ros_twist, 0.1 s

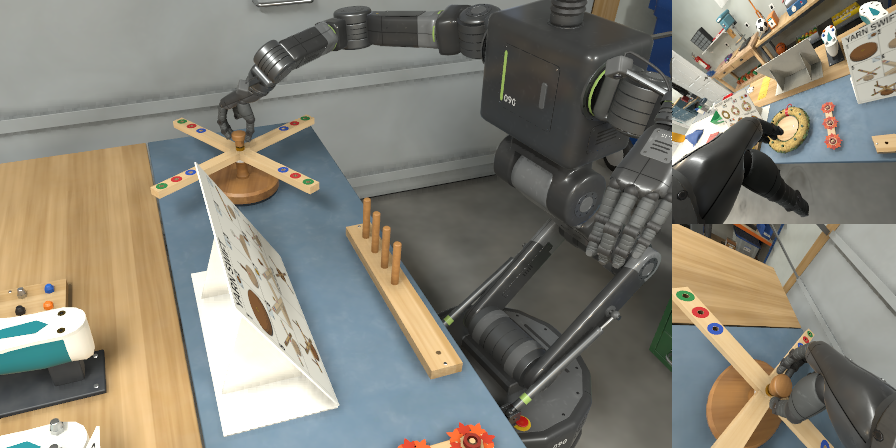R 547 -446 154, 0 0 -100, 58 -82 0, 35, tips 15 21 125, 24 71 126, 6 72 126, -10 41 56, -22 41 51. L 362 463 384, 0 0 -100, -96 -29 0, 96, tips 15 12 123, 21 -106 124, 4 -106 125, -13 -107 122, -28 -104 102. Base. Camera 990 865 852, -39 -72 -58, -88 48 0

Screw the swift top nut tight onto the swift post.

right_twist: {linear: {x: -0.001, y: 0.006, z: 0.002}, angular: {x: 0.01, y: -0.01, z: 2.02}}
right_gripper: {position: 0.039}
right_thumb: {thumb_x: 0.000, thumb_y: 0.000, thumb_z: 0.000}
right_index: {index_x: 0.000, index_y: 0.012, index_z: 0.000}
right_middle: {middle_x: 0.000, middle_y: 0.000, middle_z: 0.000}
right_ring: {ring_x: 0.001, ring_y: 0.001, ring_z: 0.015}
right_little: {little_x: -0.004, little_y: -0.005, little_z: 0.021}
left_twist: {linear: {x: 0.000, y: 0.000, z: 0.000}, angular: {x: 0.00, y: 0.00, z: 0.00}}
left_gripper: {position: 0.096}
left_thumb: {thumb_x: 0.000, thumb_y: 0.000, thumb_z: 0.000}
left_index: {index_x: 0.000, index_y: 0.000, index_z: 0.000}
left_middle: {middle_x: 0.000, middle_y: 0.000, middle_z: 0.000}
left_ring: {ring_x: 0.000, ring_y: 0.000, ring_z: 0.000}
left_little: {little_x: 0.000, little_y: 0.000, little_z: 0.000}
cmd_vel: {linear: {x: 0.000, y: 0.000}, angular: {z: 0.00}}
